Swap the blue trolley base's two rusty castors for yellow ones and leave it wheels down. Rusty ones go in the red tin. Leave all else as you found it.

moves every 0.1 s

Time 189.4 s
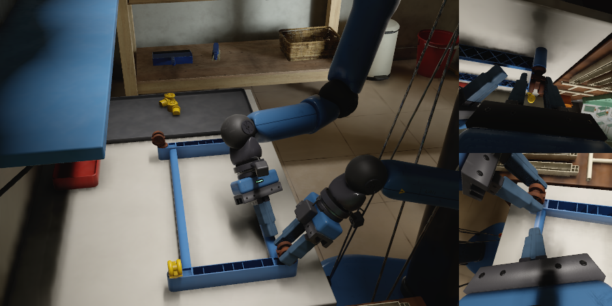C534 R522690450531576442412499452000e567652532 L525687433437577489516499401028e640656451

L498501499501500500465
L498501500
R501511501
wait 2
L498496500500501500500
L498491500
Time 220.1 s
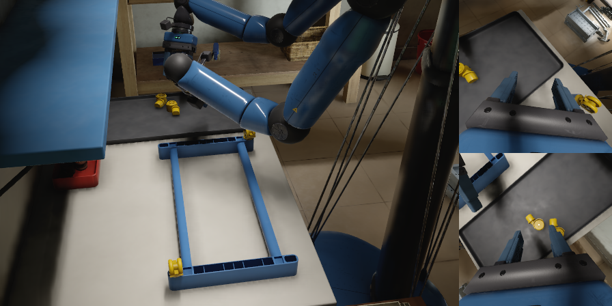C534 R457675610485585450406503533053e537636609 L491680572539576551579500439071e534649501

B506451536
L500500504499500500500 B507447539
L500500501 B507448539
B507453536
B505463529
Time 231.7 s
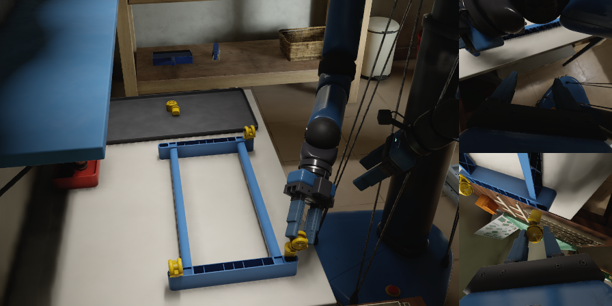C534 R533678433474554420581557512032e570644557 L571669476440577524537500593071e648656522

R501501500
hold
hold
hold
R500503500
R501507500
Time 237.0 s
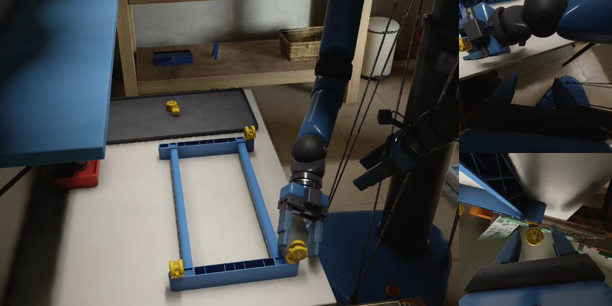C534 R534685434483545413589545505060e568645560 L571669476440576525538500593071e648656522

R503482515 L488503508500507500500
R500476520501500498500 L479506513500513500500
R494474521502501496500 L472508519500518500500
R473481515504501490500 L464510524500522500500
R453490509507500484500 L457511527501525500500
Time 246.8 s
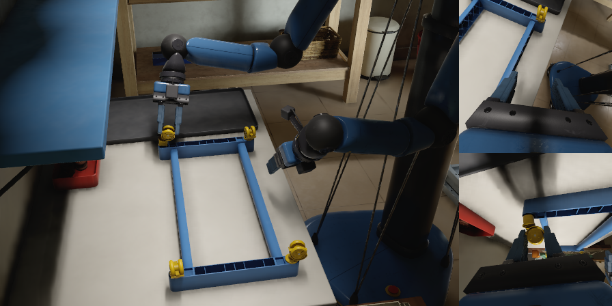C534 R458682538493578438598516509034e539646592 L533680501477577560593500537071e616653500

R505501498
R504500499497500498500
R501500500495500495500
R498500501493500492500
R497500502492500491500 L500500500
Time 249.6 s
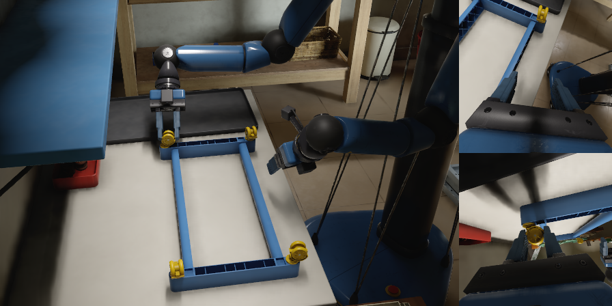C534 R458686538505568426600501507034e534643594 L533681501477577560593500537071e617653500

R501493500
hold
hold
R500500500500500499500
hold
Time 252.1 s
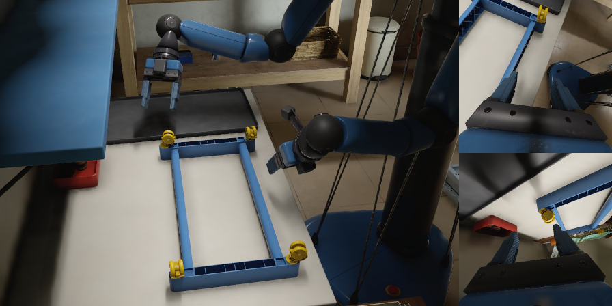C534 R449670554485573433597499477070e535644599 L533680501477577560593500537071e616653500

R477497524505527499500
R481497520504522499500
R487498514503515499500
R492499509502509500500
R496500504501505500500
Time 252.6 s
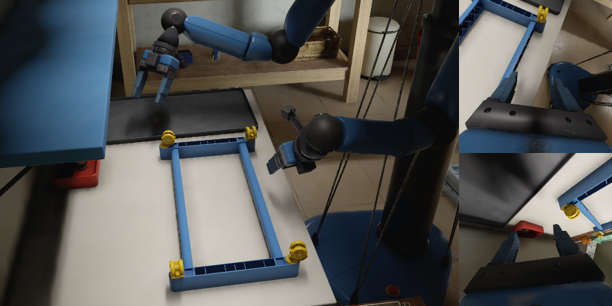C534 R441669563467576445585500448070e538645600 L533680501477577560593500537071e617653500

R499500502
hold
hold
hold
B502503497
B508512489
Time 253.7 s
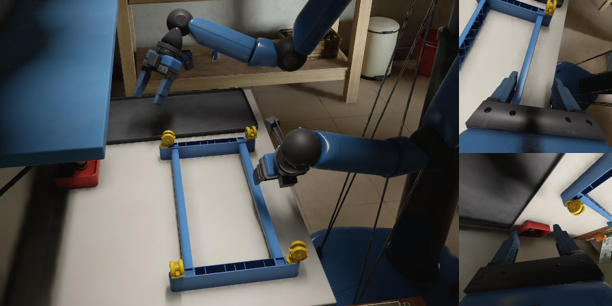C534 R441669562459577451577500436070e542646587 L523680488485576563597500523071e607653478

B527540462
B521531470
B513520481
B504508492
hold
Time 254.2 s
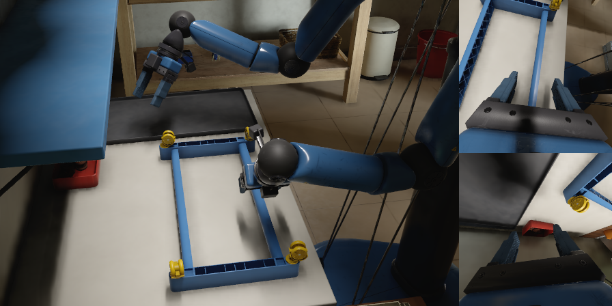C534 R441670562455577454571500430070e543645577 L516681481491576564599499515071e598653463

hold
hold
hold
hold
hold
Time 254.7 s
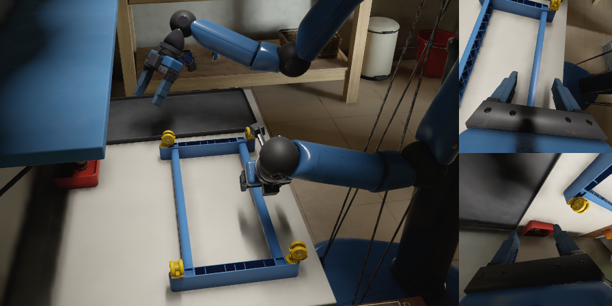C534 R441669563455577454572500430070e543645578 L517681482490577564599500515071e598653463

hold
hold
hold
L500509503500500500490
L499519506500500500481
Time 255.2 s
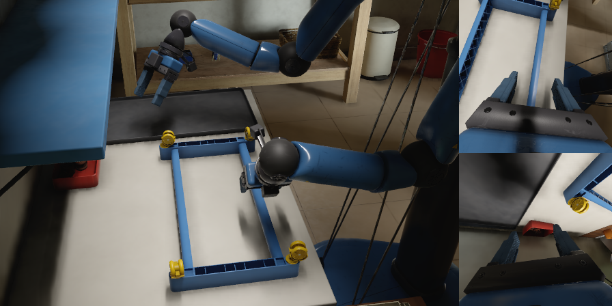C534 R441669563455577454572500430070e543645578 L517683483490577564599500515071e599653463

L499525509
L499527511
L499523511
L499515509500500501460
L499508506500500501460
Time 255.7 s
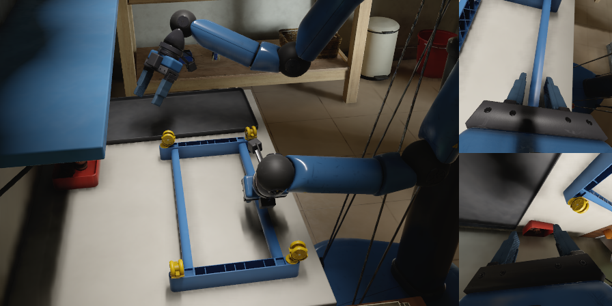C534 R441669563455577454572500430070e543645578 L516695489490576564599500515031e600653465

L500503503500500500462
hold
hold
R502499497498501497500 L500491500
R505498492495501493500 L500481500502500500500
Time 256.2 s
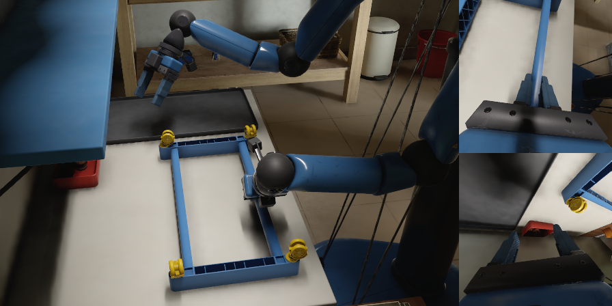C534 R442669562457577453571496430070e543645578 L516693489491576564599499515019e600654465

R509497487492502487500 L501468500508500502500
R513495482489504482497 L502456499514500503500
R518493476486505476500 L504447499520500504500
R522492470483505470500 L506442500523500505500
R524489466481506465500 L509443501526500505500
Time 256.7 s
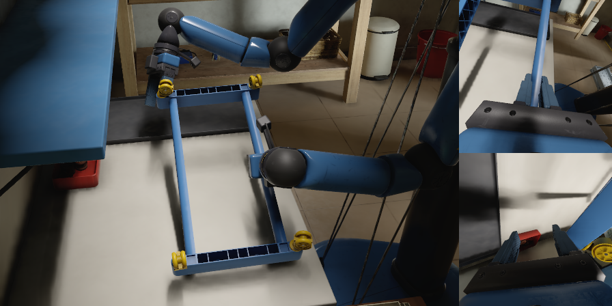C534 R451666549487575435552450431067e537641577 L518667489487550586599500515019e601653462

R526487463480506462497 L512446502528500505500
R527486462479506461500 L514449502528500505500
R526484463479506460500 L516453503528500505500
R525483464480506460500 L517458503528500505500
R525483465481505460497 L516463503528500505500
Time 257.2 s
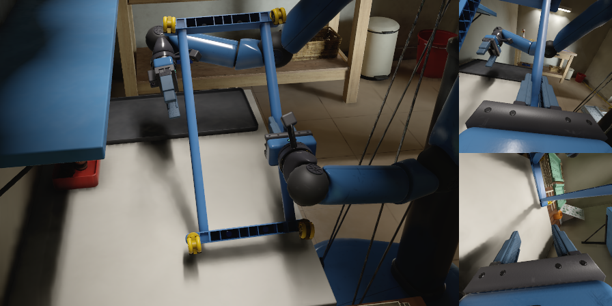C534 R465658529523540411489411457061e531637575 L526641490484497599599499516019e608655462

R525482466481502459500 L515468503528500505500
R523481467482500459500 L514473502528500505500
R521481468482499459500 L511480502526500505500
R521481470482499459500 L508487502523500505500
R519481471482497459500 L505494501519500504500
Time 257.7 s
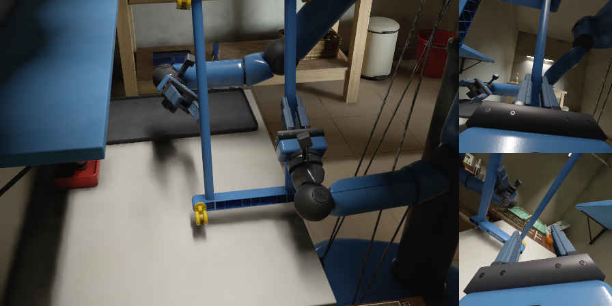C534 R477648511534484407425436483061e534640569 L532630491486448584599500516019e616656466

R518482472482496460500 L503499501515500503500
R515484475483496463500 L502500501510500502500
R512486479485496467500 L502500501506500501500
R510489483487496473500
R508492487489496479500 L501499500500501502500
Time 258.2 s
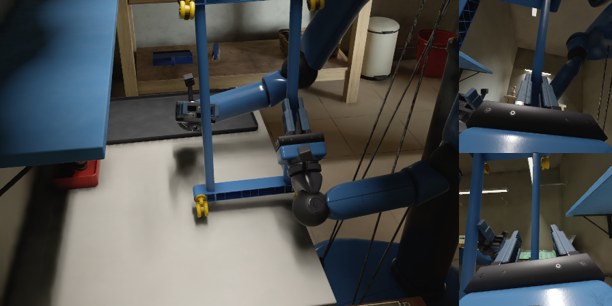C534 R484641499518442420402488486061e546647562 L533631492487436576599499516019e617657467

R504495492493497485500
R502497495496499491500 L500498500500500501500
R502498498498500496500 L500499501
R501499499499500498500
hold
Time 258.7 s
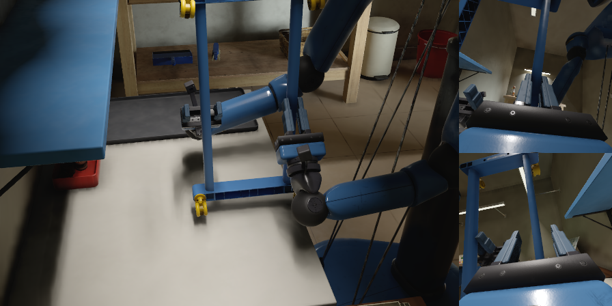C534 R485639497511436424401501485061e550649561 L533631492488436576599499515019e616656467

hold
hold
R501494495499500500495
R502489489499500500491 L501499500501500502500
R503486484499500499500
R503484482 L501499500500500501500
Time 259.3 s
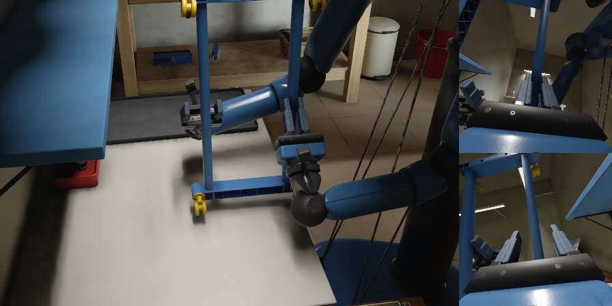C534 R485636493511435425401501485059e551649559 L533631491488435576599500515019e616656467

R502486484499501499500
R502491488499501500460
R501495494500500500460
R500497498500500500462
hold
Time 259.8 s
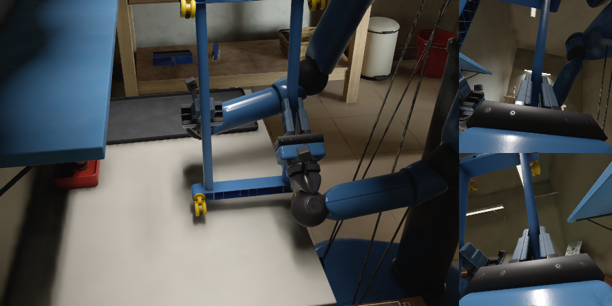C534 R486631487510434426401501485019e552649558 L532631491488436576599500516019e616656467

L501499501
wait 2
L501499500500500500540
L501499500500500500540
L502500501500501500540
R500499500 L502500501500501501540
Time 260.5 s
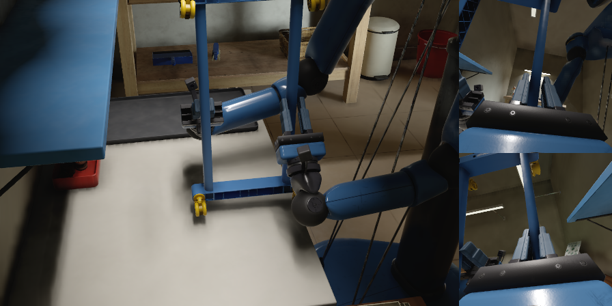C534 R486631487510434425401501485019e552649558 L533630492488436576599500515034e616656467

L500500500
hold
hold
hold
L502503496
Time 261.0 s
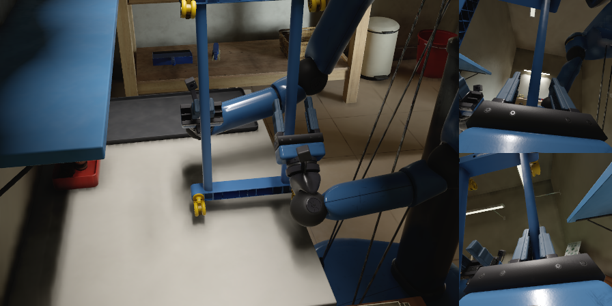C534 R486631487511434425401500485019e552649558 L533631491489436576599500515060e616656467

L503510488
R500499500501500499500 L503519477499499499500
R500499499504500500500 L502526465498499499500
R499498499509500501500 L497526457492497496500
R499497499513499502500 L488520454483493491500
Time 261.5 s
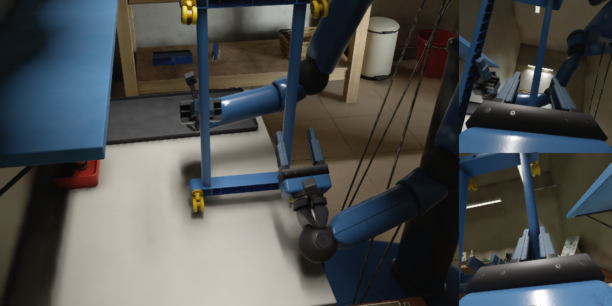C534 R485631487512443419401500486019e553649559 L532642474482444581598497519060e612656463

R497497500518499502500 L479514452476490486500
R495498500523499503500 L473511448471488483500
R492501499526500504500 L470509444467486481500
R488506498526500504500 L469509442466485480500
R485514498527500503500 L470509441466484479500
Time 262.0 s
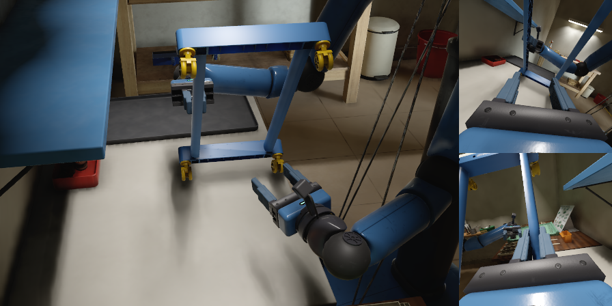C534 R481633486515489402401499485019e550649562 L517649444451507587586484549060e604652450

R483523498528500503500 L471508439466484479500
R482531497528500503500 L472506440467484480500
R483538497528500503500 L475505443469484482500
R485544497528500503500 L480504451473486484500
R487549498528500503500 L485503461478489487500
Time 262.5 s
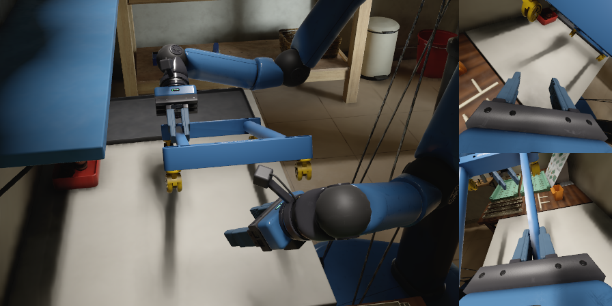C534 R471654485514545412401500485019e540643558 L504651413444565551563494578060e591644436

R491551499526500503500 L489501472484492490500
R494550499523500503500 L493501482489495493500
R496546499518500502500 L496500490493497496500
R498540500514500501500
R500530501509501500500
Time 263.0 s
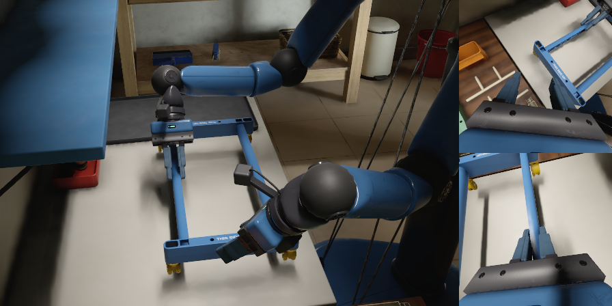C534 R468680484510575434401500484019e537640552 L501652405447577536557500582060e586640433

R501520500504501500500 L500500501
R501512500502500500536
hold
R500500501
hold
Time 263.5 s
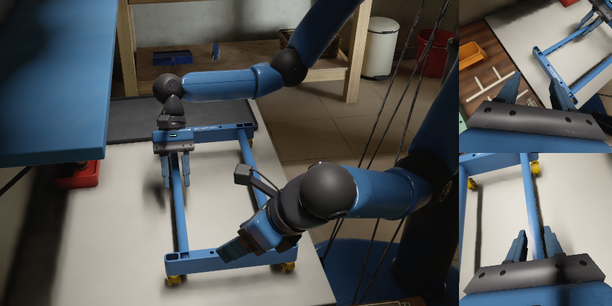C534 R469684484510576436401500485043e537639551 L501652405447577536557500582060e586640433

R500500500501500500500
hold
hold
hold
R500489505
R499478510
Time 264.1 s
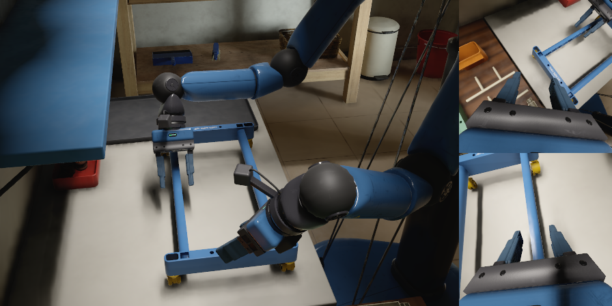C534 R468683485510577437401500485055e537640551 L501652405447577536557500582060e586640433

R498469515
R498463516500502500518
R500460511500510500500
R502462506500518499525
R504465503500521499500
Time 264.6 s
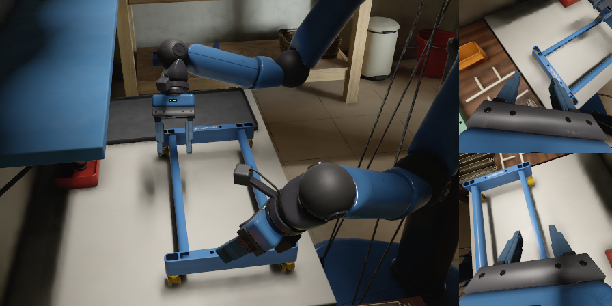C534 R468663491500577436400500499055e540642554 L501652405447577536557500582060e586640433

R504468501500521500500
R503477501500516500500
R501486500499509500500
R500493500499505500500
R500497500500502500500
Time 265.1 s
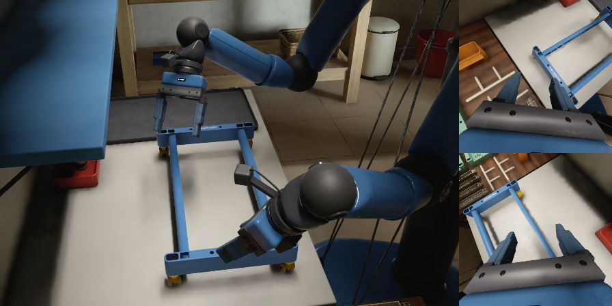C534 R469652492484576438403500525080e545645554 L501652405447577536557500582060e586640433

hold
hold
hold
hold
hold
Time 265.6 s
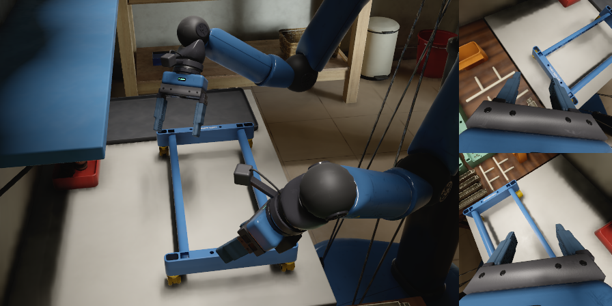C534 R469652492484577438403500525080e544645554 L501652405447577536557500582060e586640433

hold
hold
hold
hold
hold
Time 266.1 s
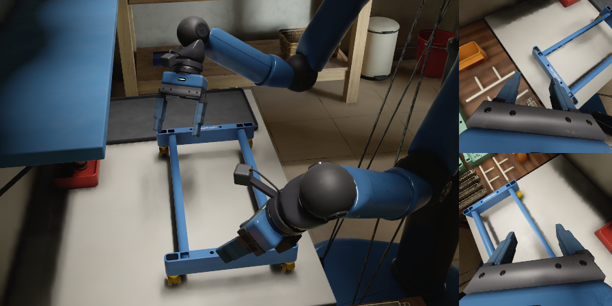C534 R469652492484577438403500525080e544645554 L501652405447577536557500582060e586640433

done
